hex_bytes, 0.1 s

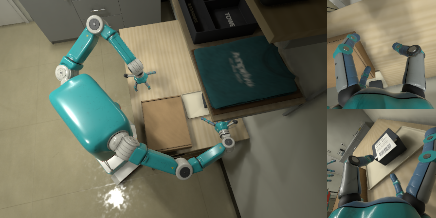R 340 1121 441, -11 28 95, 4 96 -28, 58, tips 0 -31 123, 96 0 108, 0 40 123, -100 0 105. L -125 1076 644, 12 99 10, -67 1 74, 75, tips 0 40 123, 65 0 123, 0 -48 123, -98 0 106. Base. Camera 1226, 0 92 39, 100 0 0

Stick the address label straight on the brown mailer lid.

83681F8358188017FF8B7800800800800800800800800800800800800800800800800800800683800800800800800800800800800800800800800800800
